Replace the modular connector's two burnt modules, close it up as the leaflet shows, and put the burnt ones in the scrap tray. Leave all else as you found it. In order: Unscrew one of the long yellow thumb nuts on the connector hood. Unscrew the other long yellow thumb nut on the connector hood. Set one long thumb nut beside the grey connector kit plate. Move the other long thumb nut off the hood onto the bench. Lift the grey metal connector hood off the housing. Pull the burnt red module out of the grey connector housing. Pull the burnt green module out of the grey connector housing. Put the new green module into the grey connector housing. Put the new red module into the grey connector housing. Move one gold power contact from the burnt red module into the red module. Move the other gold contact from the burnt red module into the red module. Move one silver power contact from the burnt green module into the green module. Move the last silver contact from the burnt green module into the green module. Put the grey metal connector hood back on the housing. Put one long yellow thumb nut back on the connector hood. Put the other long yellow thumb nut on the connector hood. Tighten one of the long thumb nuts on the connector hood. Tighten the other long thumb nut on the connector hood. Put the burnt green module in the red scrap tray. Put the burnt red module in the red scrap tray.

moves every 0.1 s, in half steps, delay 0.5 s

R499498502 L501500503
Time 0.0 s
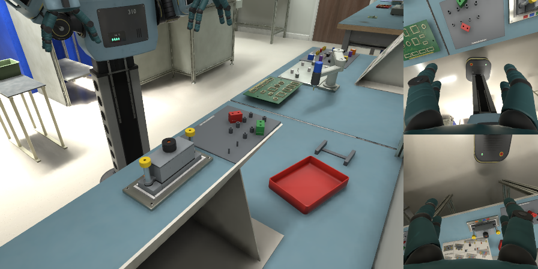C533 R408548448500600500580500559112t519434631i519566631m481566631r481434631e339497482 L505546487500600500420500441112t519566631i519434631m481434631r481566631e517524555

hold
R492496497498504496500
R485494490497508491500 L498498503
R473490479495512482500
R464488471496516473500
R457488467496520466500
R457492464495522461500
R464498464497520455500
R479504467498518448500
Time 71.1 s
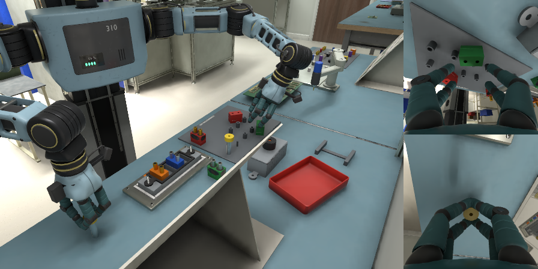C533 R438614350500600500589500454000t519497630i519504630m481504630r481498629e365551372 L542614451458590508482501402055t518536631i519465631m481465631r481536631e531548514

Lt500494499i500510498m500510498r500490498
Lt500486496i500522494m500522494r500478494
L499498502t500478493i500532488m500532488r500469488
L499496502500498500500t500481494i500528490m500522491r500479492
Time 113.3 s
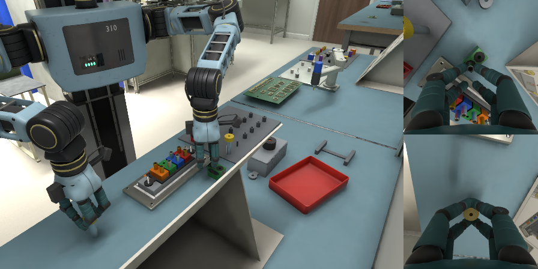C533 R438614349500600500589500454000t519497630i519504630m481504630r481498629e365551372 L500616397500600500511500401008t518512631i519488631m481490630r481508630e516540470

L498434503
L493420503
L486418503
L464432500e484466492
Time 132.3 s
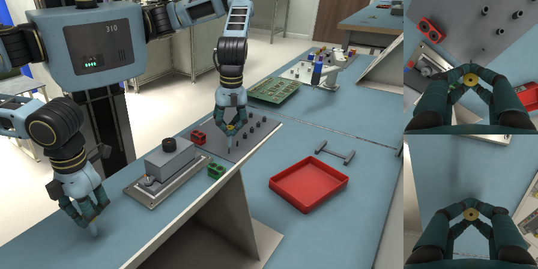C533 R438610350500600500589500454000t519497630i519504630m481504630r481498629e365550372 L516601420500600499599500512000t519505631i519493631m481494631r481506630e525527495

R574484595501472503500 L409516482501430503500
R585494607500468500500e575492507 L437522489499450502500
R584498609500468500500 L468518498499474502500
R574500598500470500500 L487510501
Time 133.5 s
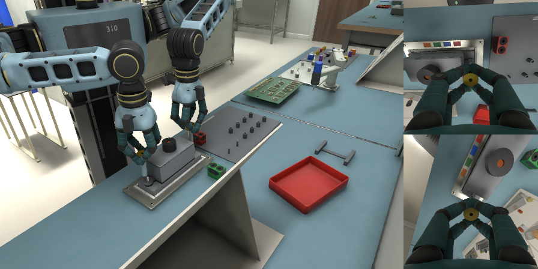C533 R463597381499600500599500487000t519498630i519504630m481504630r481498629e387544375 L489598414500600500565500576000t519505631i519493631m481494631r481506630e515518481

R494512501 L498508503
R497512501 L499510502
R497512501 L499510502
R499510502 L499510502
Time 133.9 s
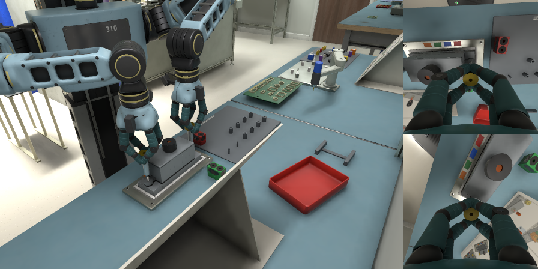C533 R463598381500600500599500487000t519498630i519504630m481504630r481498629e387545375 L489598414500600499565501576000t519505631i519493631m481494631r481506630e516518481

R499510502 L499510502
R499508502 L499508502
hold
hold
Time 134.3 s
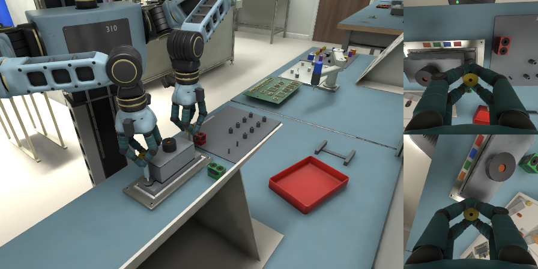C533 R463600381502600501599498487000t519498630i519504630m481504630r481498629e385546374 L489600414500600499565501576000t519505631i519493631m481494631r481506630e516519481

hold
hold
L499500502
R499500502498508499500 L499500502498508499500
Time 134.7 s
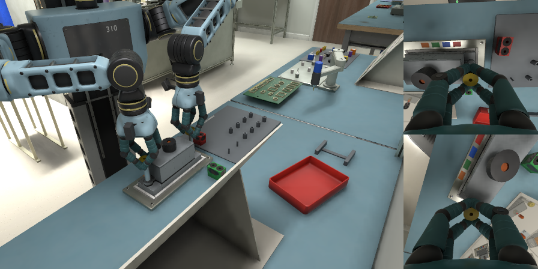C533 R463602381502600501599498487000t519498630i519504630m481504630r481498629e385547374 L489602414500600499565501576000t519505631i519493631m481494631r481506630e516519481

R498500503498548499500 L499500502498548499500
R498500503500596500500 L499500502500596500500
R498500503500628500500 L499500502500628500500t500497499i500505498m500506498r500494498
R499500502500640500500 L500500500500640500500i500506497m500507497r500493497e511524498
R499500502500642500500 L499500502500642500500t499496498i500507496m500508496r500492496
R499500502500642500500 L499500502500642500500i500509496m500509496r500491496
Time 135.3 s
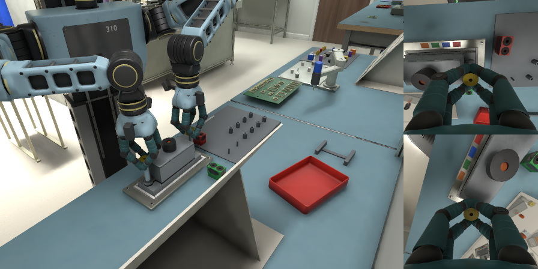C533 R463602381503600500596497471000t519497630i519504630m481505630r481499629e385547374 L489602414500600498576501564000t519502630i519495630m481494631r481506631e516520481

R499500502500642500500e508494503 L499500502500642500500
R499500502500642500500 L500500500500642500500
R499500502500642500500 L500500500498642499500
R497500501500642500500 L499500502498642499500e503514495
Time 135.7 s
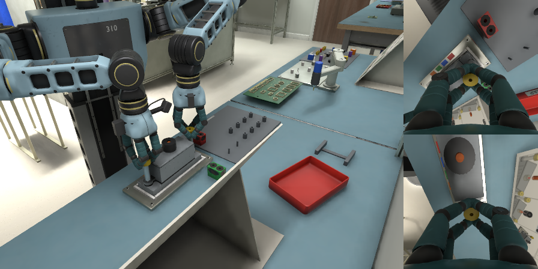C533 R463602381502600498550498413000t519497630i519503630m481505630r481499629e386546375 L489602414498600499600502495000t519502630i519495630m481494631r481506631e519524481

R497500501500642500500 L499500502498642499500
R496500502500642500500 L499500502501642498500
R498500503500642500500 L499500502500642500500
R498500503500642500500 L497500501500642500500t500495498
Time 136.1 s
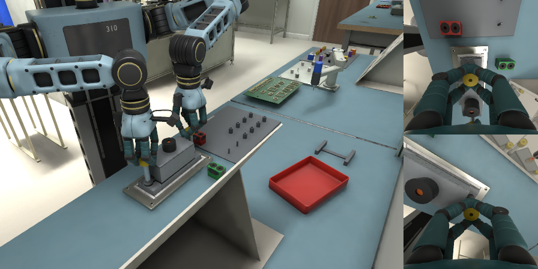C533 R463602381499600498455498411000t519497630i519503630m481505630r481499629e387546375 L489602414498600501550502414000t519502630i519495631m481494631r481506631e520528481

R499500502500642500500 L499500502500642500500e501512496
R499500502500642500500 L499500502498642499500
R499500502500644500500e502494501 L499500502498642499500
R499500502500644500500 L499500502500642500500
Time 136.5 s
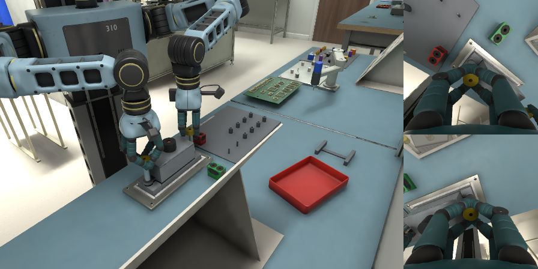C533 R463602381498600499402498478000t519496631i519503630m481505630r481498629e388545375 L489602414499600502465502406000t519502630i519495631m481494631r481506631e521531480

R499500502500642500500 L499500502500642500500
R499500502502642501500 L499500502500642500500e503510499
R499500502502642501500 L499500502500642500500
R497500501500642500500 L499500502500642500500
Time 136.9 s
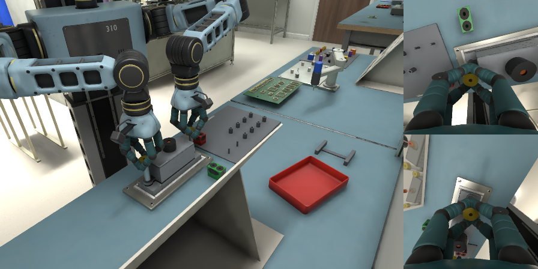C533 R463602381498600501415498553000t519496631i519503630m481505630r481498629e388545375 L489602414501600501410502457000t519502630i519495631m481494631r481506631e521533480

R496500502500642500500 L499500502500642500500
R497500501500642500500 L499500502500642500500
R499500502500642500500 L499500502500642500500e504508505
R498500503500634500500 L499500502500634500500t499496498m500508496
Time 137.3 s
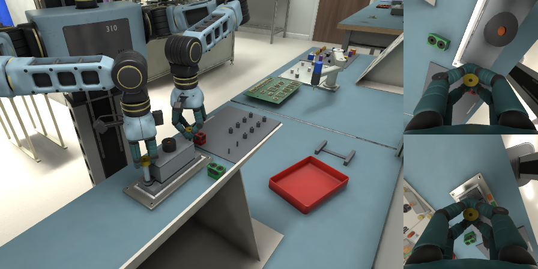C533 R463602381499600503498497600000t519496631i519503630m481505630r481498629e387544375 L489602414502600500415502552000t519502630i519495631m481494631r481506631e522535481

R498500503501594498500t500501498i500498498m500498497r500500499 L499500502500594500500t499501499i500504497m500503497r500496497
R499500502501540498500t500492500i500508501m500507500r500490502 L499500502500540500500t499510501i500494500m500494500r500505500
R499500502500466500500t500486500i500516501m500513501r500483502 L499498502500466500500t499516501i500486500m500487500r500512500
R499498502500406500500t499485501i500517502m500514502r500482503 L499498502500406500500t500516501i500485501m500486501r500513501
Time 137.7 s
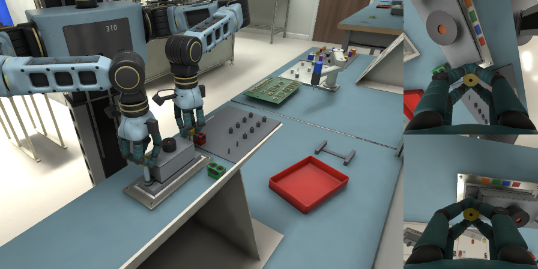C533 R463602381501600502576498565000t519496631i519503630m481505630r481499629e386544375 L489602414501600498486502599000t519502630i519495631m481495631r481506631e523537482

R499498502500370500500i500515501m500511501r500484501 L499498502502372501500t500512501i500488501m500489501r500510501e494488494
R499498502500360500500t500497500i500506500m500504500r500494500 L499498502502360501500t500504500i500495500m500496500r500504500
R499498502497358501500i500501500r500499500 L499498502500358500500i500499500r500501500
R499498502497358501500e508498503 L499498502500358500500t500498500
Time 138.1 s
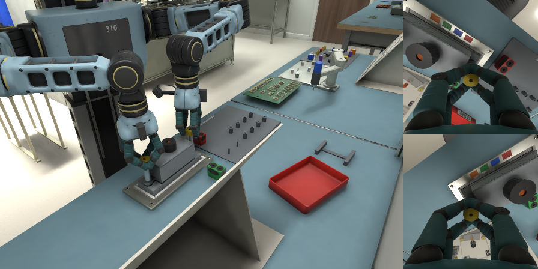C533 R463602381502600502585498553009t519486631i519512630m481513630r481489630e385544375 L489602414501600498501502600010t518514631i519487630m481487630r481513631e523538482

R499498502498358499500 L499498502500358500500
R499498502498358499500i500499500r500501500 L499498502500358500500t500499500
R499498502498358499500 L499498502500358500500e495486497
R498498503498358499500 L499498502498358499500
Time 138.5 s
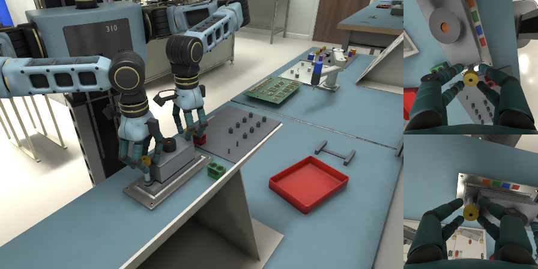C533 R463602381500600503525497597024t519480631i519521631m481520631r481479631e386545375 L489602414501600500432501574024t519520631i519480631m481480631r481519631e523536481

R498498503500358500500 L499498502498358499500
R498498503500358500500 L499498502500358500500
R499498502498358499500 L499498502500358500500e495488497
R499498502498358499500 L499498502500358500500
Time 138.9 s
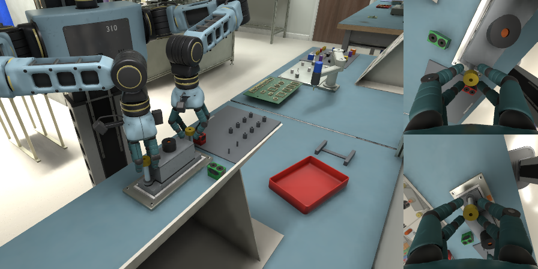C533 R463602381499600501441498581023t519480631i519519631m481519631r481481631e387545375 L489602414501600501400501494022t519519631i519481631m481481631r481519631e522534481

R497498501498358499500 L497498501498358499500
R497498501500358500500 L496498502498358499500e494484498
R497498501500358500500 L498498503500358500500
R499498502501358498500 L499498502500358500500
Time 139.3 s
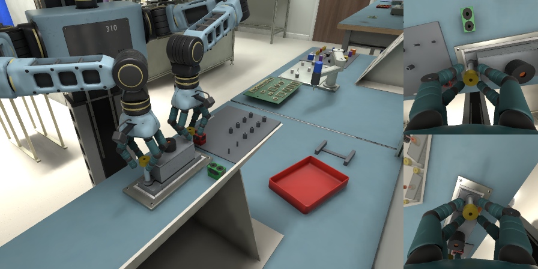C533 R463602381498600500400498506022t519480631i519519631m481519631r481481631e387546375 L489602414500600501441501419022t519519631i519481631m481481631r481519631e521532481

R499498502501358498500 L499498502500358500500
R499498502500358500500 L499498502500358500500e491480496
R499498502500358500500 L499498502500358500500
R498498503500358500500 L499498502500358500500
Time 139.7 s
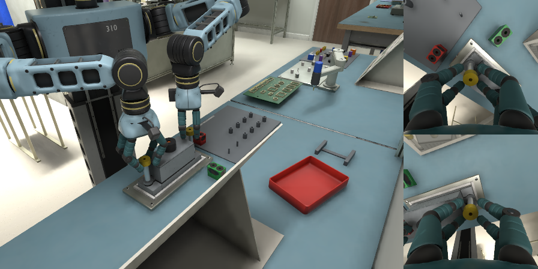C533 R463601381499600499441499419022t519480631i519519631m481519631r481481631e387546375 L489601414499600500536500407022t519519631i519481631m481481631r481519631e521529481

R499498502502358501500 L499498502500358500500
R497498501499358502500t500504500i500496500m500496500r500505500e504496501 L499498502500358500500t500495500i500504500m500504500r500495500e486478493
R499498502499358502500 L499498502500358500500
R499498502500366500500t500504500i500496500m500496500r500505500 L499498502500366500500t500495500i500504500m500504500r500495500
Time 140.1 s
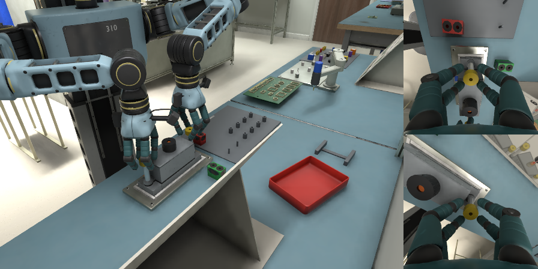C533 R463601381500600499514499401022t519480631i519519631m481519631r481481631e386547375 L489601414500600500591500459022t519519631i519481631m481481631r481519631e519525481

R499498502502408501500t500504500i500496500m500496500r500505500 L499498502500408500500t500495500i500504500m500504500r500495500
R499498502500454500500t500504500i500496500m500496500r500505500 L499498502500454500500t500495500i500504500m500504500r500495500
Rt500504500i500496500m500496500r500505500 Lt500495500i500504500m500504500r500495500
Rt500504500i500496500m500496500r500505500 Lt500495500i500504500m500504500r500495500
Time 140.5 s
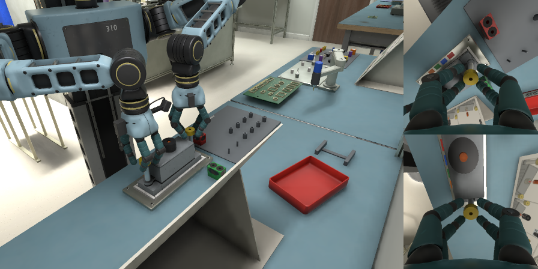C533 R463601381500600500591500458016t519484631i519516631m481516631r481485631e386546375 L489601414500600500584500554015t519515631i519484631m481484631r481516631e517521481

R499500502500500500500t500504500i500496500m500496500r500505500 Lt500499500i500504500m500504500r500495500
Rt500504500i500496500m500496500r500505500 Lt500501500i500504500m500504500r500495500
Rt500504500i500495500m500495500 Li500504501m500504501
R498500503500508500500t500504500i500495500m500495500r500504499 L499500502500508500500i500504500m500499500
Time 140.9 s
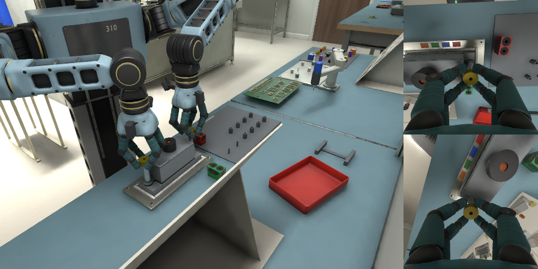C533 R463601381500600500599500487008t519488631i519512631m481513631r481489631e386546375 L489601414500600500564500577006t519510631i519487631m481488631r481511631e516519480

R498498503500550500500t500501499i500498499m500498499 L499500502500548500500t500498499i500501499m500501499r500497499
R499500502500596500500t500505498i500492497m500493497r500510496 L499500502500596500500t500495498i500505497m500506497r500492497
R499500502500628500500i500492496m500492496 L499500502500628500500t500492497i500509495m500510496r500489495
R499498502500638500500t500506498i500491496m500491496r500510496 L499498502500640500500e508520498
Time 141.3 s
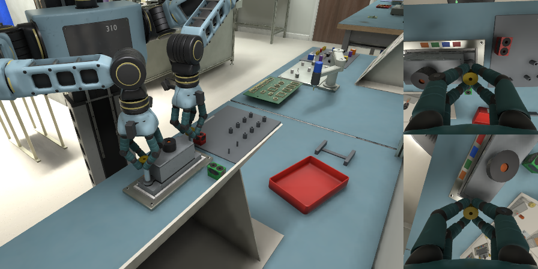C533 R463601381500600500599500487000t519492631i519508631m481509631r481493632e386547375 L489601414500600500564500576002t519509631i519491631m481491631r481507632e516519480

R499498502500642500500i500491496m500490496 L499498502500642500500m500509496
R499498502500642500500t500506497i500490495m500489495r500511494 L499498502500642500500i500509496r500489495
R499498502500642500500e502492501 L499498502500642500500
R498498503500642500500r500511495 L499500502498642499500
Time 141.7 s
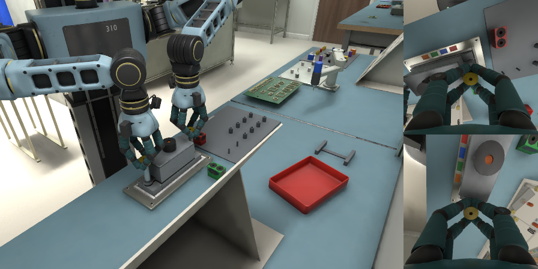C533 R463601381500600500576500435000t519494631i519506631m481508631r481495631e387547375 L489601414500600500596500529000t519506630i519493630m481493630r481506632e518522481

R499498502498642499500 L499498502498642499500
R499498502498642499500 L498498503498642499500
R497498501500642500500 L498498503500642500500e504514498
R497498501500642500500 L499498502500642500500
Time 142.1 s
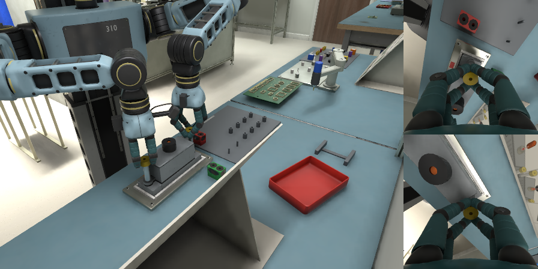C533 R463601381499600500509500400000t519494631i519506631m481507631r481495631e387546375 L489601414500600500588501453000t519505630i519493630m481493630r481506631e519526481

R498498503500644500500 L499498502500642500500
R498498503500644500500 L499498502498642499500
R499498502500642500500 L499500502498642499500
R499498502500642500500 L499500502498642499500e503512499
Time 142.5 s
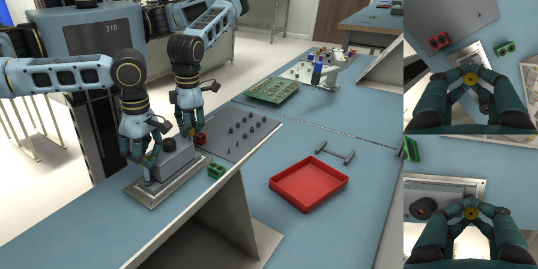C533 R463601381500600500429500430000t519494630i519506631m481507631r481495631e386545375 L489601414500600500520500402000t519505630i519493630m481494630r481506631e521529481

R498498503500642500500 L501498503500642500500
R498498503500642500500e502492501 L499498502500642500500
R499498502500642500500 L499498502500642500500
R499498502500642500500 L499500502500642500500
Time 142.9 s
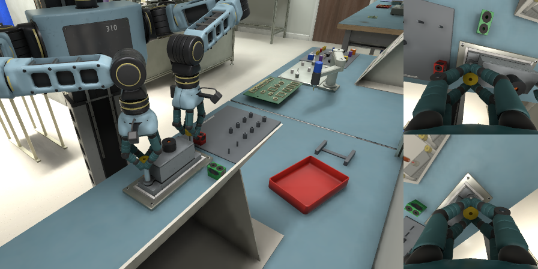C533 R463601381500600500401500511000t519494630i519506631m481507631r481495631e386545375 L489601413500600500437500422000t519505630i519493630m481494630r481506631e522532481

R499498502502642501500 L499498502500642500500e501510498
R499498502502642501500 L499500502500642500500
R498498503500642500500 L499498502500642500500
R498498503500642500500 L499498502500642500500
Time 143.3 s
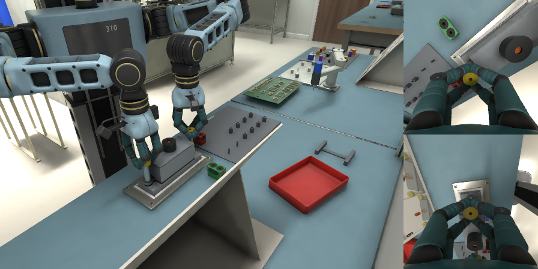C533 R463601381500600500446500584000t519494630i519506631m481507631r481495631e386544375 L489601414500600500400500500000t519505630i519493630m481494630r481506631e522534481

R499498502500642500500 L499498502500642500500e501508498
R499498502500634500500i500491496m500490496 L499500502500634500500
R498498503500594500500t499501499i500496498m500495498r500505497 L499498502500594500500t500500499i500504498m500503498r500495497
R498498503500540500500t499493500i500505499m500505499r500494499 L499498502500540500500t500508501i500495500m500494500r500506499
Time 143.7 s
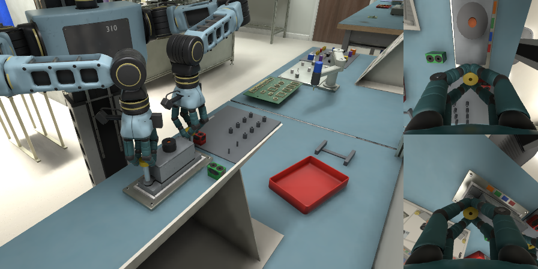C533 R463601381500600500541500591000t519494630i519506631m481507631r481495631e387544375 L489601414500600500445500584000t519505630i519493630m481494630r481506631e523536482

R496498502500466500500t500488501i500512501m500511500r500487500 L499498502500466500500t500513501i500489501m500488501r500512500
R496498502500406500500t500488501i500513501m500511500r500486500e500500500 L498498503500406500500t500512501i500488501m500488501r500513500
R496498502500370500500r500487500 L498500503500372500500i500490501r500511500
R499500502500360500500t500497500r500494500 L499500502500360500500i500496500r500505500e497488498
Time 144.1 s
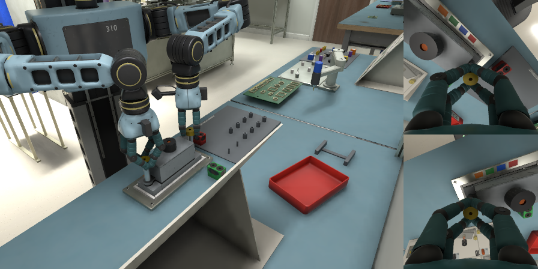C533 R463601381500600500589500545000t519494631i519506631m481507631r481495631e387543375 L489601414500600500510500599000t519506630i519493630m481493630r481506631e523538482

R500500500500358500500i500501500r500499500 L500500500500358500500m500499500r500501500
R500500500500358500500 L499498502500358500500
R499498502500358500500 L496498502500358500500
R498498503500358500500 L496498502498358499500e495486497
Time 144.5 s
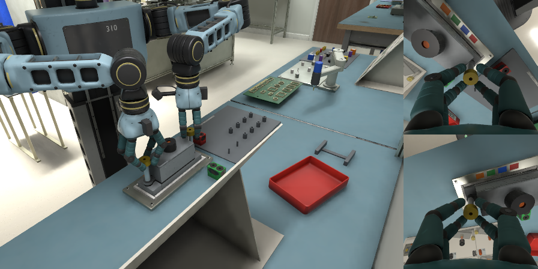C533 R463601381500600500564500577020t519481631i519518631m481517631r481482631e386543375 L489601414500600500470500595021t519519631i519482631m481482631r481518631e523537482

R498498503500358500500 L499498502498358499500
R499500502498358499500 L499500502500358500500
R499500502498358499500 L499498502500358500500
R499500502500358500500 L499500502500358500500e495488497
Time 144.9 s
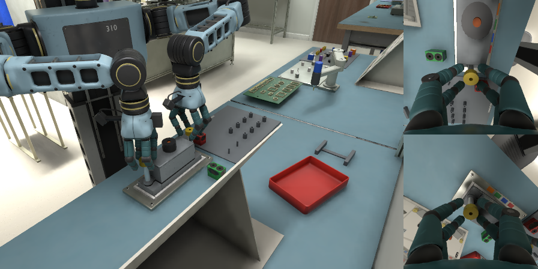C533 R463601381500600500481500598022t519481631i519519631m481519631r481481631e386544375 L489601414500600500407500537023t519520631i519481631m481481631r481519631e523535481

R499498502500358500500 L499498502500358500500
R499498502500358500500 L499498502500358500500
R497498501498358499500e500498500 L499498502500358500500e493486496
R497498501498358499500 L499500502500358500500
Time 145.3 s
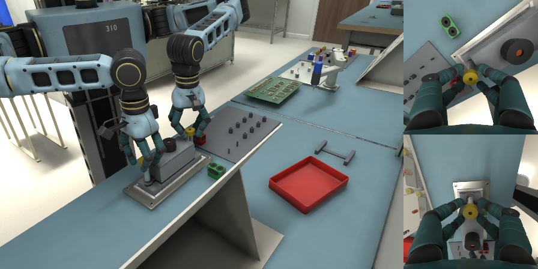C533 R463601381500600500407500537022t519480631i519519631m481519631r481481631e386545375 L489601414500600500418500442023t519520631i519481631m481481631r481519631e522533481

R497498501500358500500 L499498502500358500500
R499500502500358500500 L496498502500358500500e492482497
R499500502500358500500 L499498502500358500500
R499498502500358500500 L499498502500358500500
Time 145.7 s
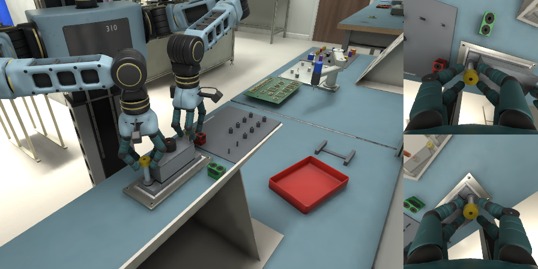C533 R463601381500600500408500462022t519480631i519519631m481519631r481481631e387546375 L489601414500600500482500402023t519520631i519481631m481481631r481519631e521531481

R499498502500358500500 L499500502500358500500
R499498502500358500500 L499500502500358500500e487478494
R499500502500358500500 L499500502500358500500
R499500502500358500500t500506500i500494500m500495500r500505500 L499498502500358500500t500495500i500505500m500505500r500495500
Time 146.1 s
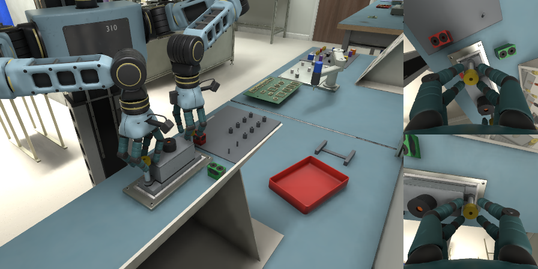C533 R463601381500600500471500404022t519480631i519519631m481519631r481481631e387546375 L489601414500600500565500424023t519520631i519481631m481481631r481519631e520527481

R498500503500358500500 L497498501500358500500
R499500502500366500500t500506500i500494500r500505500 L499498502500366500500t500495500i500505500r500495500
R499498502500408500500t500506500i500494500m500495500r500505500 L499498502499408502500t500495500i500505500m500505500r500495500
R499498502500454500500t500506500i500494500r500505500 L499498502499454502500t500495500i500505500r500495500
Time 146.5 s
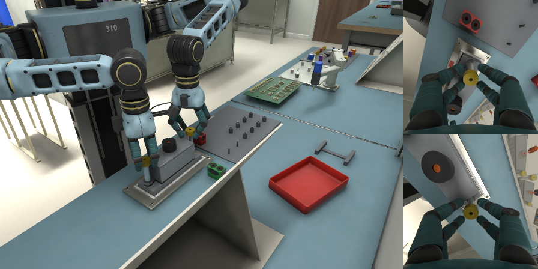C533 R463601381500600500556500417022t519480631i519519631m481519631r481481631e387547375 L489602414500600500600500502023t519520631i519481631m481481631r481519631e518524481

Rt500506500i500494500m500495500r500505500 Lt500495500i500505500m500505500r500495500
Rt500506500i500494500m500495500r500505500 Lt500495500i500505500m500505500r500495500
Rm500495500r500505500 Lt500495500i500505500m500505500r500495500
Rm500495500r500500499 Lt500495500i500505500m500505500r500494500
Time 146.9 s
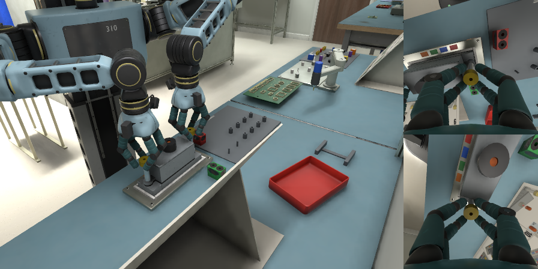C533 R463601381500600500598500482008t519488631i519512631m481514631r481486631e386547375 L489601413500600500569500573011t519513631i519486631m481486631r481514631e516520480

Rt500503499i500495498m500498499r500503499 Lt500498499i500503499m500502499r500497499
R499500502500508500500t500506497i500490496m500493497r500508497 L499500502500508500500t500494497i500509496m500508496r500491496
R497500501500548500500t500508496i500487494m500490495r500512495e502492501 L499500502500548500500t499492496i500513494m500511495r500488494
R497500501500596500500 L499500502500596500500i500512495e507514497
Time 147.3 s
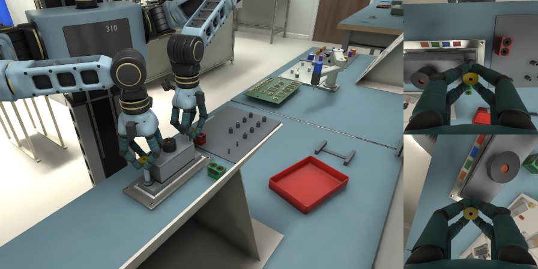C533 R463601381500600500599500488000t519494632i519508632m481509631r481491632e386547375 L489601413500600500564500577000t519507631i519491631m481491631r481509631e516520480

R499498502500628500500t500508496 L498498503500628500500
R499498502500640500500 L499498502501640498500
R499498502500642500500 L499498502501642498500
R499498502500642500500 L499498502500642500500
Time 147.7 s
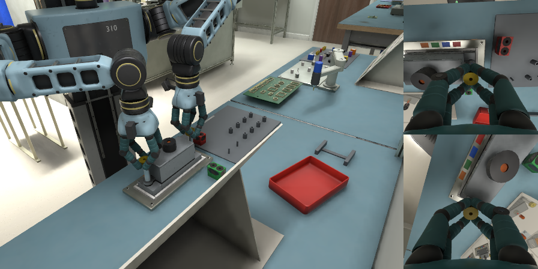C533 R463601381500600500598500479000t519495632i519507632m481507631r481493631e386547375 L489601413500600500571500571000t519505631i519493631m481494630r481506631e517521481

R499498502500642500500 L499498502500642500500
R499498502500642500500 L499498502500642500500e507520500
R497498501500642500500 L499500502498642499500
R496498502500642500500 L499498502498642499500
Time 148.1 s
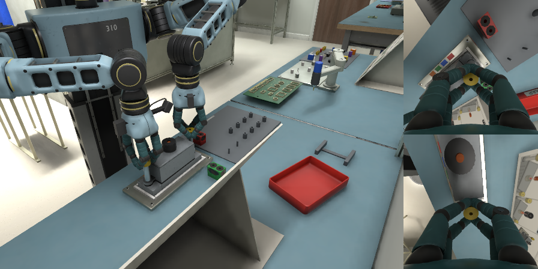C533 R463601381500600500551500414000t519495631i519506632m481507631r481494630e387545375 L489601414500600500600500496000t519503630i519496631m481494631r481506631e519524481

R496498502500642500500 L498498503500642500500e504514501
R498498503500642500500 L499498502500642500500
R498498503500642500500 L499498502500642500500
R498498503499642502500 L498498503500642500500
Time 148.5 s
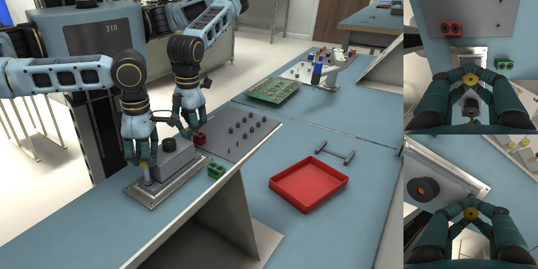C533 R463601381500600501456500410000t519495631i519506632m481507631r481494630e387546375 L489602414500600500551500414000t519503630i519495631m481494631r481506631e520528481

R498498503499642502500 L498498503500642500500e502512497
R498498503500642500500 L498500503500642500500
R498498503500642500500 L499498502500642500500
R498498503500642500500 L498498503499642502500
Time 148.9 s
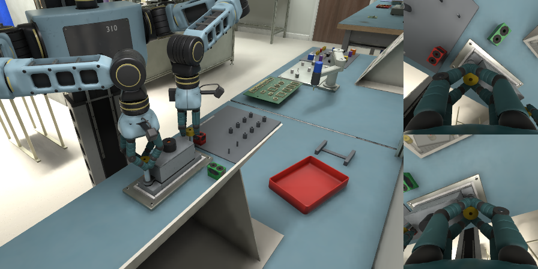C533 R463601381500600500403500478000t519495631i519506632m481507631r481494630e386546375 L489602413500600500466500406000t519503630i519495631m481494631r481506631e521531481

R498498503500644500500 L499498502499642502500e503512499
R498498503500644500500 L498498503499642502500
R499498502500642500500e502494501 L498498503498642499500
R499498502500642500500 L498500503500642500500
